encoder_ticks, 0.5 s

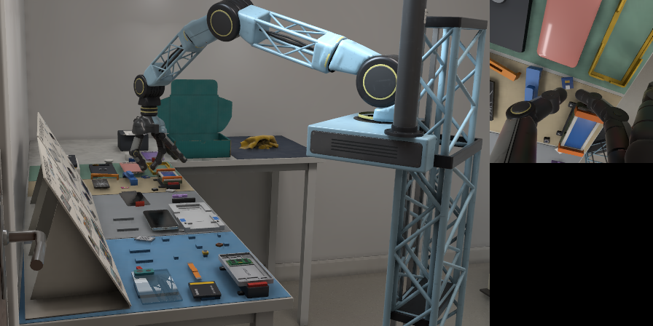R joints -5 68 -19 61 21 54 99, 929 -67 852, 1 0 -100, -41 -91 0, 13, tips 0 -19 176, 30 123 158, 0 17 178, -30 124 157. Torso joints 571. Base. Camera -504 1652 1336, 50 -84 -21, -85 -52 3
1996,2818,1835,2738,2291,2664,3173,13,0,-19,176,30,123,158,0,17,178,-30,124,157,571,0,0,2048

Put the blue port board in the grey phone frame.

2003,2828,1849,2721,2276,2667,3114,13,0,-19,176,30,125,157,0,17,179,-30,125,157,571,0,0,2048
